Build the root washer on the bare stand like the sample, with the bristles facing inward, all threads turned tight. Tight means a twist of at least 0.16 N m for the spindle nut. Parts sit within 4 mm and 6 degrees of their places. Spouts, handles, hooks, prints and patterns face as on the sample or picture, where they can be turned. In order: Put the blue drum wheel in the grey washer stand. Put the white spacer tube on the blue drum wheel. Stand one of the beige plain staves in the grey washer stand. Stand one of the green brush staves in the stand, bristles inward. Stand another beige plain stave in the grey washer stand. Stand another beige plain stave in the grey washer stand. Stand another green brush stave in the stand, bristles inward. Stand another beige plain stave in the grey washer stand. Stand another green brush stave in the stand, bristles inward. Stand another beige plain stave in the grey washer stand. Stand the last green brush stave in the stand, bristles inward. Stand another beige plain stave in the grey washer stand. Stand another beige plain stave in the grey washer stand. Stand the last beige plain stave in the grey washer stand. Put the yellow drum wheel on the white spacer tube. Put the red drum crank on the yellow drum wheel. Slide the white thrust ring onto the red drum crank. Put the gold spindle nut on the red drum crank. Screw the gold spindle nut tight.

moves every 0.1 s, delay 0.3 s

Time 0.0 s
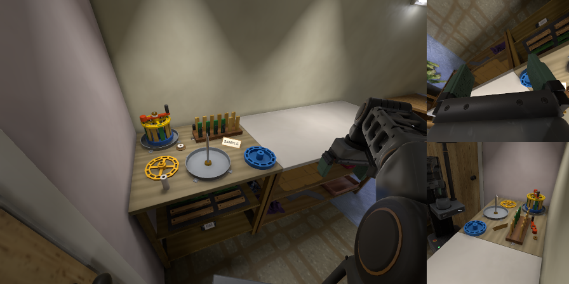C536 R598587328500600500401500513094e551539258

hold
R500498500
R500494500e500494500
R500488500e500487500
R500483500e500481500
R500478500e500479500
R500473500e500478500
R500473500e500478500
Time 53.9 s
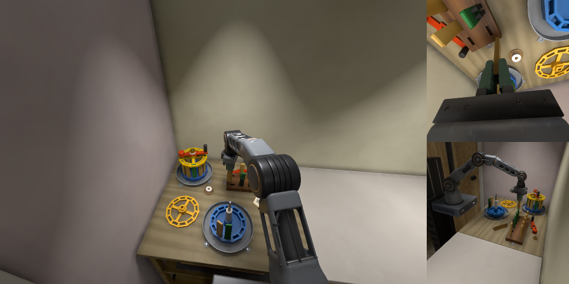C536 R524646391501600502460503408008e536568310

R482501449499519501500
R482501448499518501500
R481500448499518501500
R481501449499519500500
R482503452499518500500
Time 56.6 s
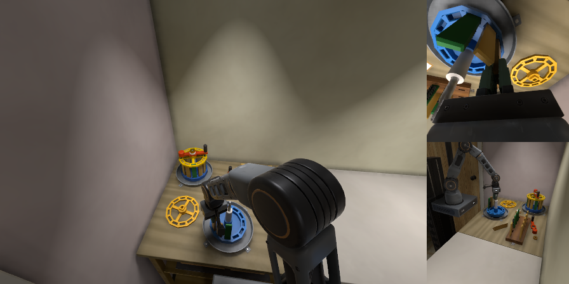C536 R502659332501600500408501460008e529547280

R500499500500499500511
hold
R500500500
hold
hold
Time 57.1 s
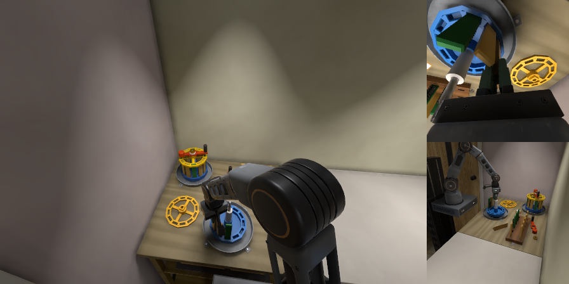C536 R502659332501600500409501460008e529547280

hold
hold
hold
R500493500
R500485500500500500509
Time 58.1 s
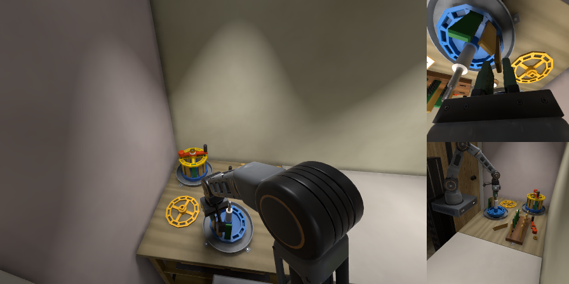C536 R502651332501600500409501459019e531545277

R537486523500487500500
R545494527500486500500
R548498530500485500500
R550501531500484499500
R550502530501484499500
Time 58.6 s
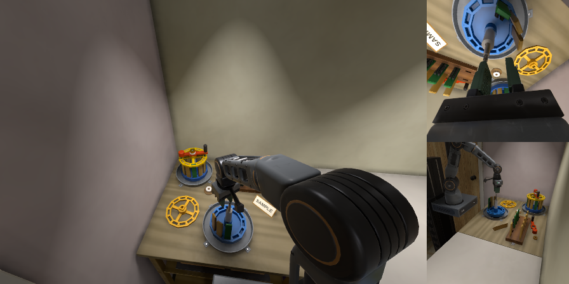C536 R515638340500600500416500445028e537542271

R550504530501485500500
R549506530500485500500
R549510531500484499500
R549512531501484499500
R549512530501485499500
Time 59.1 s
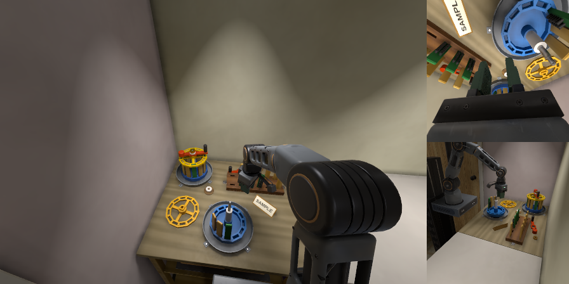C536 R541638355500600500434500425028e543545281

R549512530500485500500
R549512530500484500500
R549513531501484499500
R548513530501485499500
R546513529501485500500
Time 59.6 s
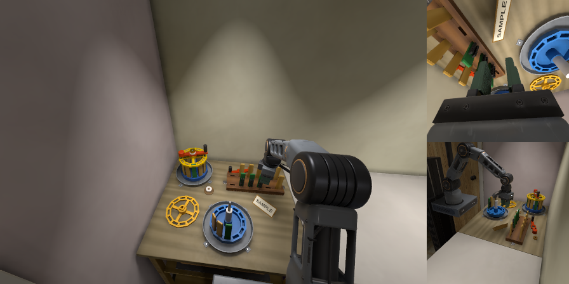C536 R567644370500600499458499409028e552554295

R541513526500487500500
R533512521500490499500
R521510514501493499500
R512508508501496500500
hold
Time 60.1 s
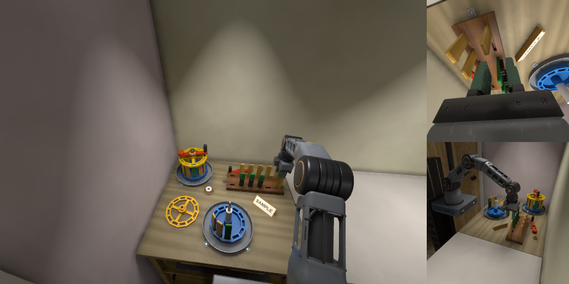C536 R590650385500600499483499402028e564569309

R502502501
hold
R500500500
hold
hold
R499500500
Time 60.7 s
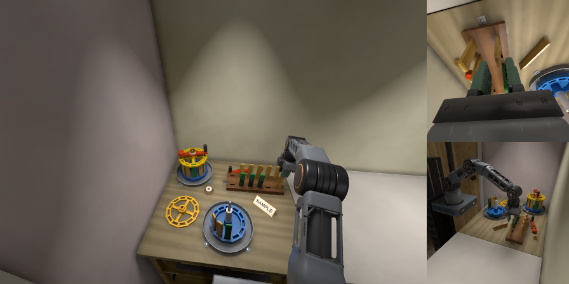C536 R595653388500600500488500401028e567575312

R499500501
hold
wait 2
R500504499
R500510499500499500500
R501517499
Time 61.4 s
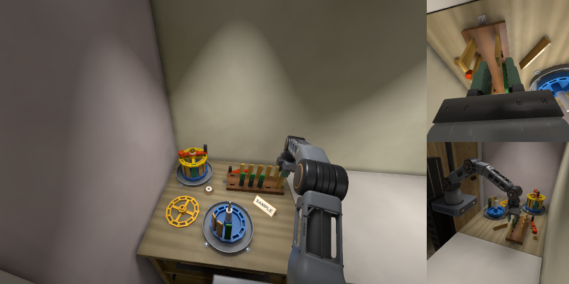C536 R595653388500600500488500401028e567575312

R501522499500500499472
R500520500
R499513500500500500500
R500506500
hold
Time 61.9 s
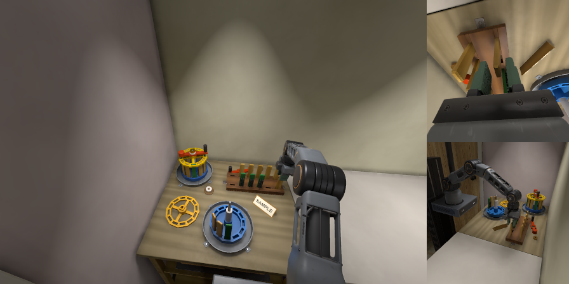C536 R595659387501600500488500401028e568577313

hold
R500496500
R500489500
R499478499
R497470497500499500500
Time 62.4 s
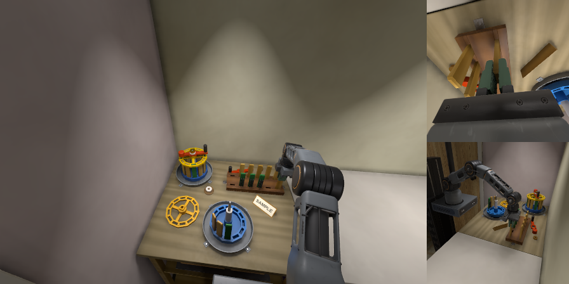C536 R595662387500600500488500401008e568578314

R491468491500497500500
R483471484500496500500
R473480474499494500500
R465489467499492500500
R461497462500491500500
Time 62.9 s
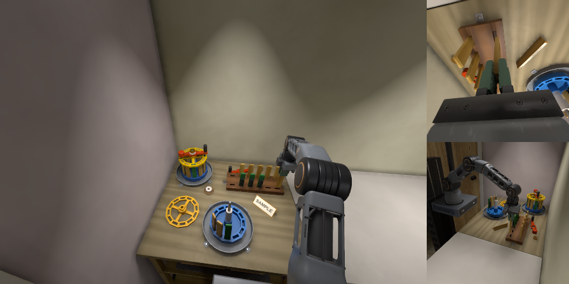C536 R593651386501600500490500400008e566572310

R459499461500491500500
R458500460499491501500
R458500460499491501500
R458500460499491500500
R458500460500491500500
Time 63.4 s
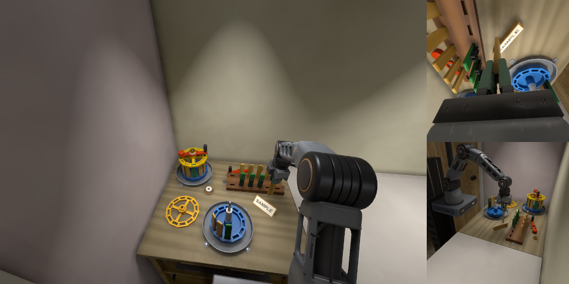C536 R573646367501600500505500400008e557555296

R457500460500491500500
R458500460500491501500
R458500460499491501500
R458500460499491501500
R459502462499491500500
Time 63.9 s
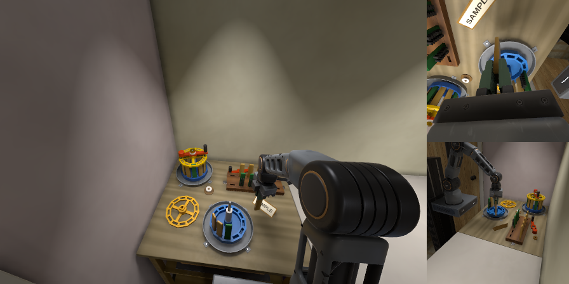C536 R551646346501600501522500402008e548545280

R462504465500492500500
R470507472500494501500
R478510480499495501500
R487511489
R494510496
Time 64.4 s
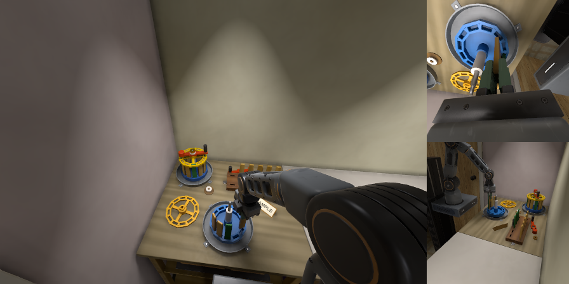C536 R530647327501600501537500407008e543540265

hold
R500502500
hold
hold
hold
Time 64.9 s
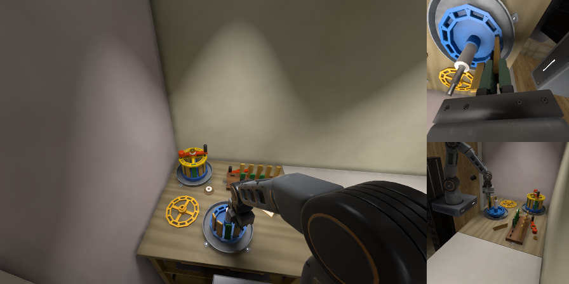C536 R526651322500600500540499408008e541541265

R500500500
R500502500501500500500
R500506500
R500510499
R500513499
R500514500
R500512500
R500508500
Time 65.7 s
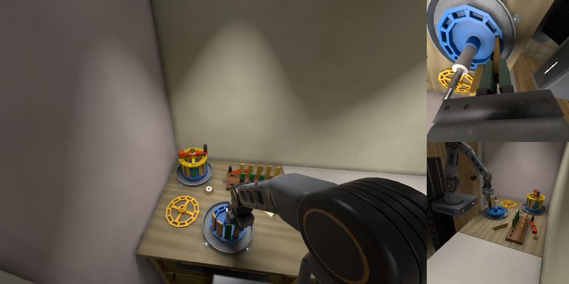C536 R526654322500600501540500408008e541541267

R500504500
hold
hold
hold
R500500500500499500511
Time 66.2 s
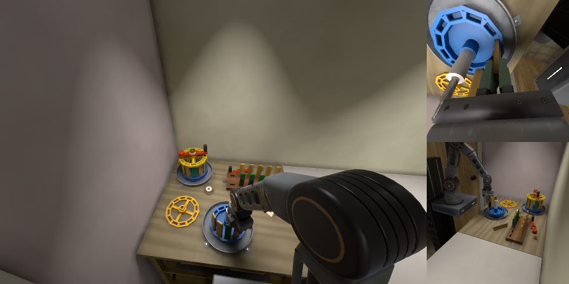C536 R525659322500600500540500408008e539542271

hold
hold
hold
hold
hold
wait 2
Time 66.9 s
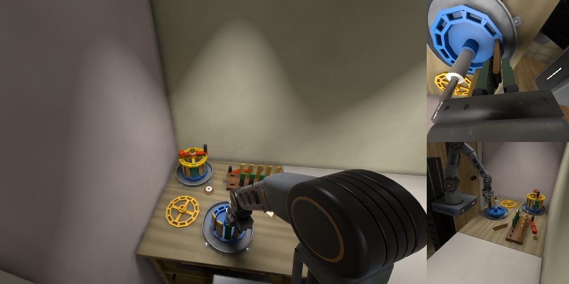C536 R525659322500600500540500409017e539542271

hold
hold
R501500500
hold
hold
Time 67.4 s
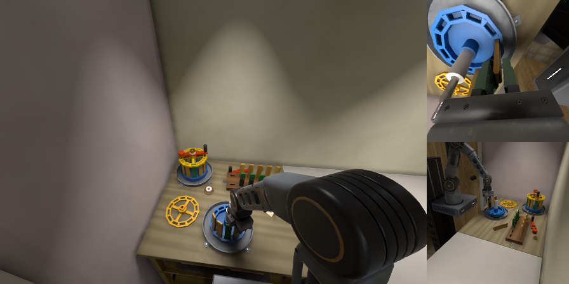C536 R525659322500600500540500409019e539542271

hold
R500494500
R500487500500501500509
R501477502
R502471506500502500500
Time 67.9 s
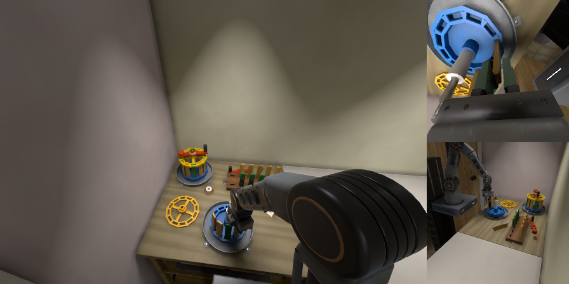C536 R526659322500600500540500408019e540542271

R504470516500503500500
R506474526500506500500
R509484538500508500500
R511493547500510500500
R512499553500511500500
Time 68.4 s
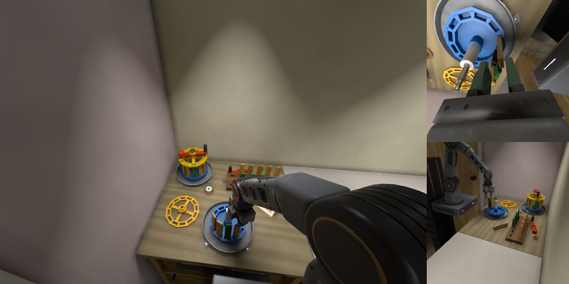C536 R527647325500600501538501407028e542540264

R513502553500511500500
R513505554500511500500
R513508554500511500500
R513510554500511499500
R513510553501512499500
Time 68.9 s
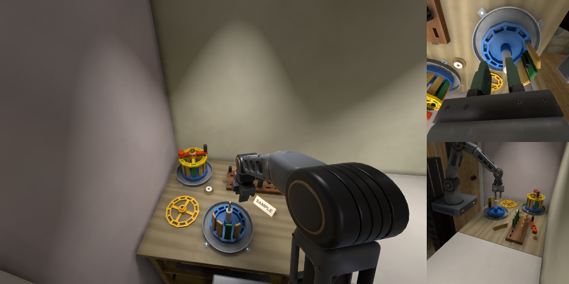C536 R532643349500600500521500402028e541545280

R512510553501512500500
R512511551501511500500
R510512545501509500500
R508511535500507500500
R505508523500505500500
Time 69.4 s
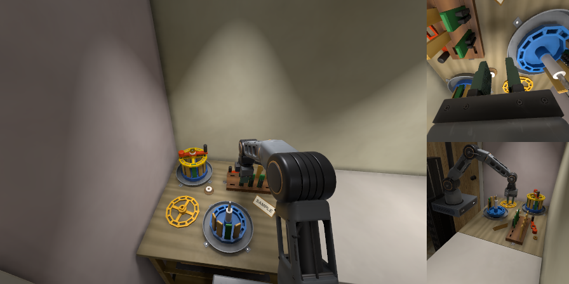C536 R539647377501600500500500400028e543558302

R503506513
R501504505501501500500
hold
hold
hold
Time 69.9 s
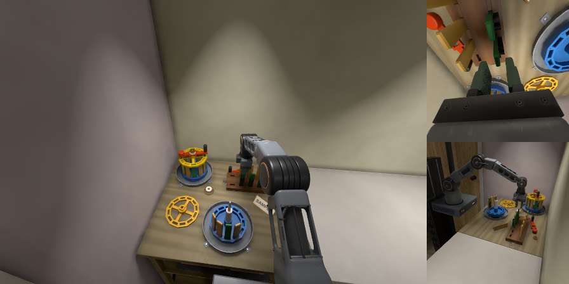C536 R543652393501600499488499401028e544572314

R499504501
R499510501
R499517500
R500521500500500500472
R500520500
R500514500
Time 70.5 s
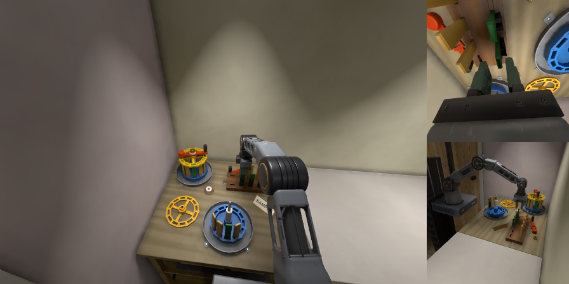C536 R543655394500600500488500401028e544573315

R500507500
hold
hold
R500499500
hold
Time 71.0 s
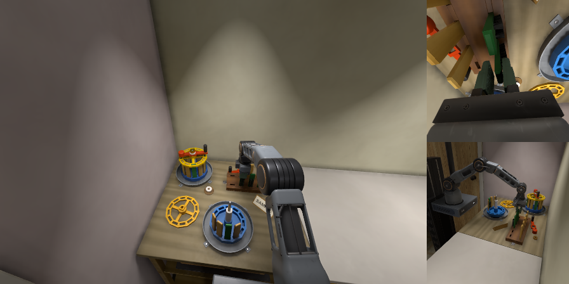C536 R543663393500600500488500401014e544576317

hold
R500495500
R500488500
R499478499501499500500
R499471498500497500500
R496468495500494500500
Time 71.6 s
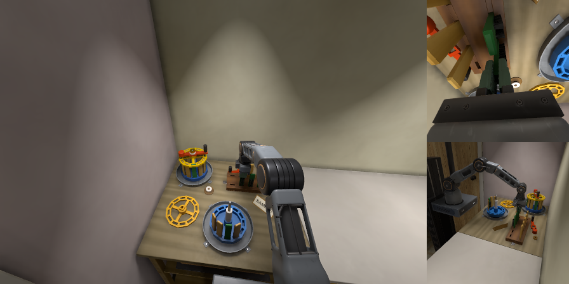C536 R543662393500600500488500401008e544576317

R493471491500491500500
R488481485500487500500
R485489481500483500500
R483496478499481500500
R482499477499481500500
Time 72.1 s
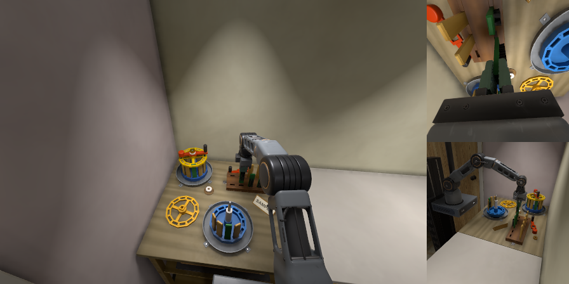C536 R541649391500600501496501400008e543569312

R482500477500481500500
R481500477500480500500
R481500476500480500500
R482500477500480500500
R482500476500481500500
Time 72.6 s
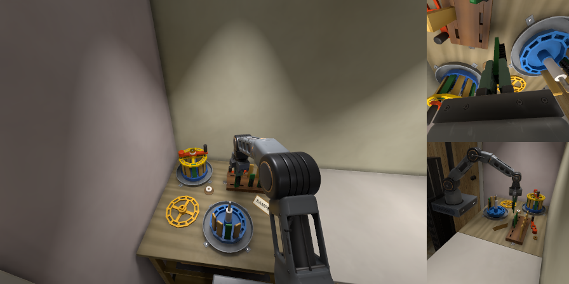C536 R533646382501600500525500403008e540560303

R481500476499481500500
R481500476499480500500
R482500477500480500500
R482499477500481500500
R482499477500481500500
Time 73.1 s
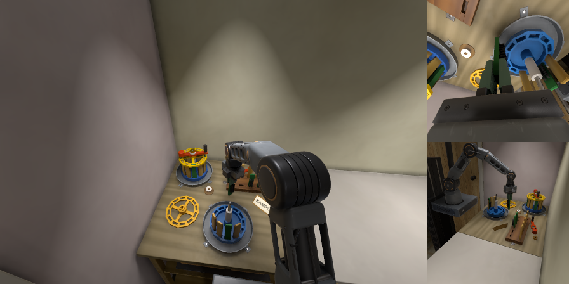C536 R522646368501600501561500421008e536554295

R481500476499480500500
R482500476499480500500
R482500477500481501500
R482500477500481501500
R482502478500481500500
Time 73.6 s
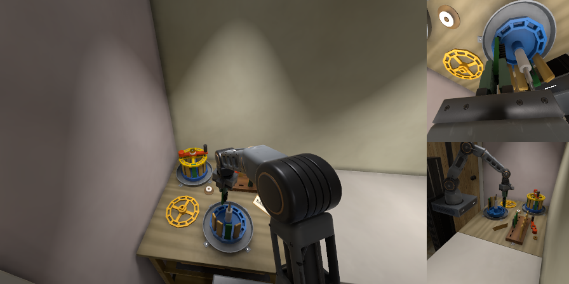C536 R513646356501600500585500447008e534550288

R484504480500483500500
R487508484500487500500
R491510488499491500500
R495511494499494500500
R498509498
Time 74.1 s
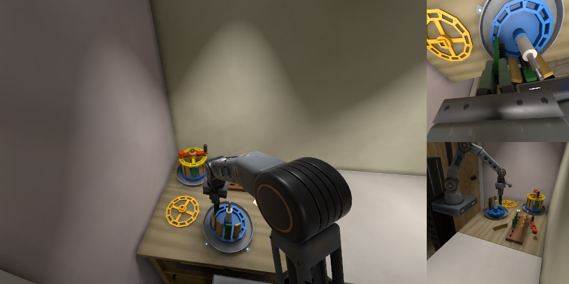C536 R503647344500600501598500479008e531547281

R500505499
hold
R500500500
hold
hold
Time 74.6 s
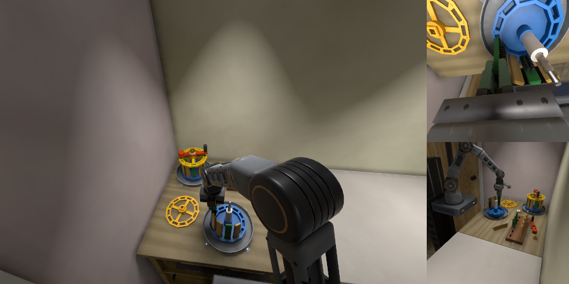C536 R501651341500600500599500489008e530548282

R500502500
R500505500
R500510500
R500514500499500500500
R500516501
R500516501
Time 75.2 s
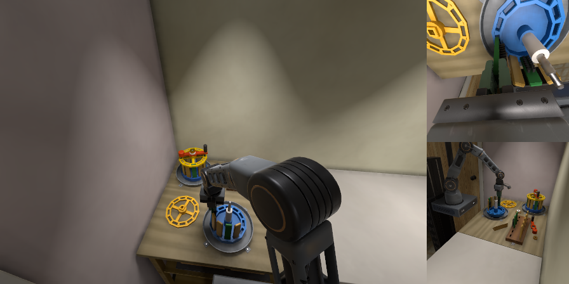C536 R501653341500600500599500489008e529548282

R500512500
R500508500
hold
R500504500
hold
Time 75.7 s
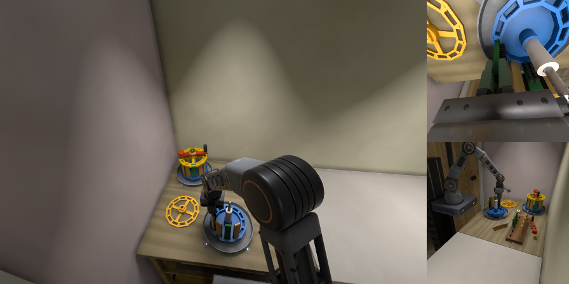C536 R501660341500600499599499489008e527551287

hold
R500504500500500500511
hold
hold
hold
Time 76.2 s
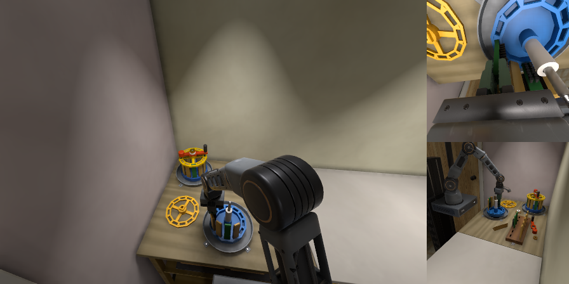C536 R501660341501600499599499489008e527551287

hold
hold
hold
hold
R500494499
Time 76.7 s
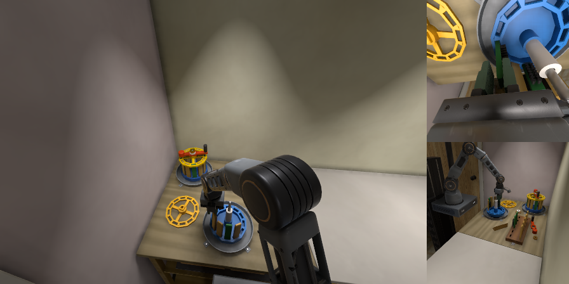C536 R501661341501600499599499489019e527551287

R500487500500500500509
R501476501500501500500
R502469502499502500500
R504467506500505500500
R507471512500509500500
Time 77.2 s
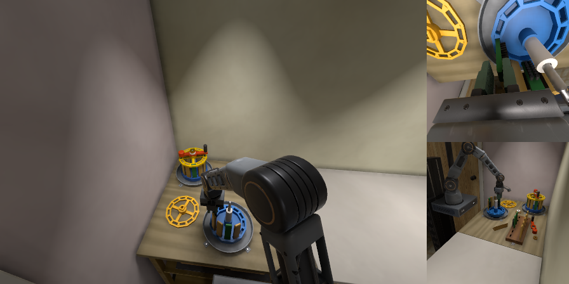C536 R501658341500600499599499489019e528550286

R512480519500513500500
R515489525500516500500
R518496528500518500500
R519499530500519500500
R519501530500519500500
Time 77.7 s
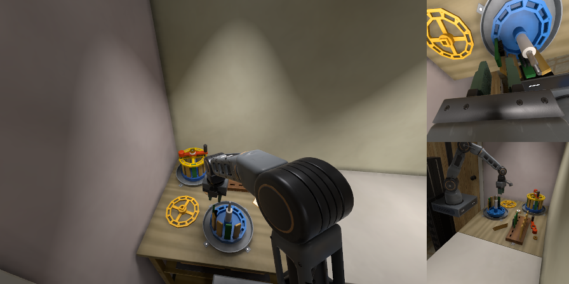C536 R505643347500600499596500473028e532547281

R519501530500519500500
R519501530501519500500
R519501530501519499500
R519502530500519499500
R518504531500519500500
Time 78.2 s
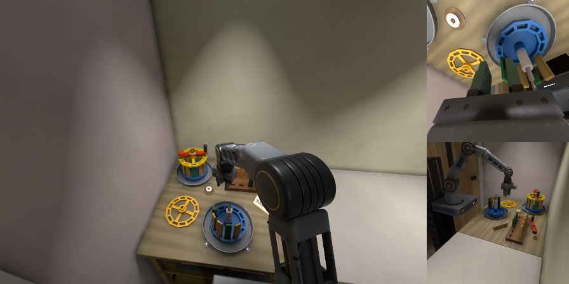C536 R513643361500600499584500445028e534551290

R519505531501519500500
R519505530501519500500
R519506530500519500500
R519506530500519500500
R519506530501519499500
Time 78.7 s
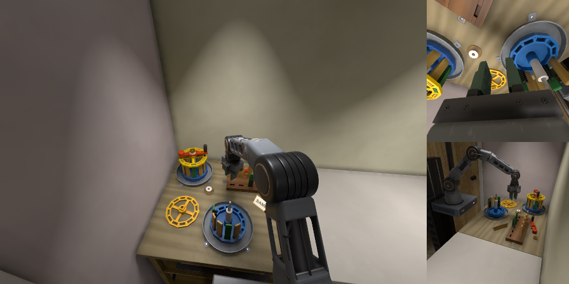C536 R524644379500600500557500418028e536559301

R519505530501519499500
R519506530500519500500
R519507530500519500500
R518507530500518500500
R517506529501517500500
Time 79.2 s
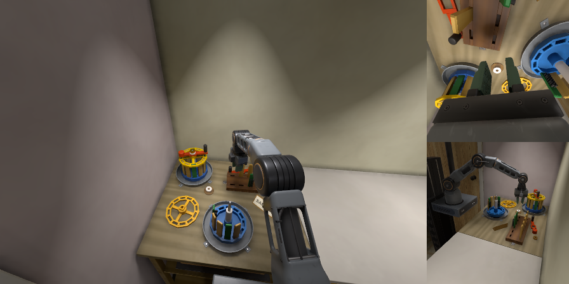C536 R535647394501600500525500403028e540570313

R515507525501515500500
R513507519501513499500
R508506512500508499500
R504505507500504500500
hold
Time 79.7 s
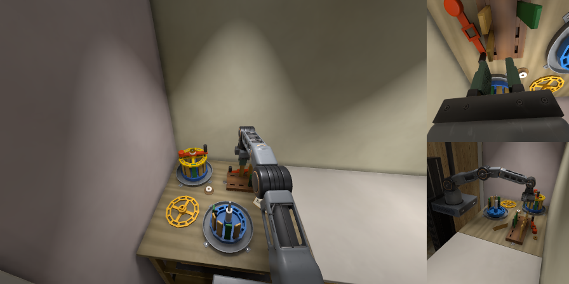C536 R543651409500600500494500400028e544590323

hold
hold
R500500500
R500501500
R500504500500501500500
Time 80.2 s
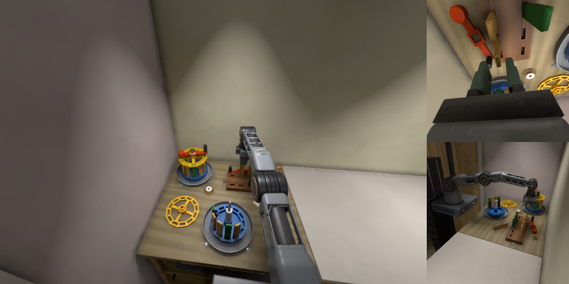C536 R545653411501600500488500401028e545600326

R500509501
R500517501
R500523500500500500472
R500520499
R500513500
R500506500
